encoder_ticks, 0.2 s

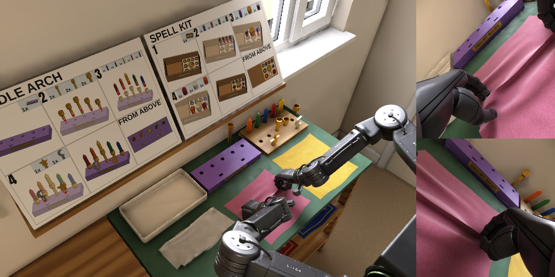R joints 97 31 -121 111 44 -62 100, 521 -87 12, 0 0 -100, 100 0 0, 2, tips 15 43 97, 17 56 104, 3 59 104, -10 56 102, -24 58 92. L joints 98 32 -122 114 43 -63 102, 505 89 13, -1 0 -100, -100 0 1, 25, tips 12 -25 105, 18 -62 105, 4 -62 105, -11 -38 102, -24 -40 92. Torso joints 647. Base. Camera 118 633 1091, 53 -45 -72, -65 -76 0
3156,2400,668,3308,2549,1348,3182,2,15,43,97,17,56,104,3,59,104,-10,56,102,-24,58,92,3160,2412,664,3350,2536,1328,3203,25,12,-25,105,18,-62,105,4,-62,105,-11,-38,102,-24,-40,92,647,0,0,2048

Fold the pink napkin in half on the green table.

3153,2398,667,3305,2549,1350,3181,0,18,62,85,17,40,99,4,47,101,-10,56,102,-23,58,91,3157,2411,662,3345,2535,1331,3203,7,14,-42,99,18,-54,104,4,-57,104,-11,-53,102,-24,-52,92,646,0,0,2048
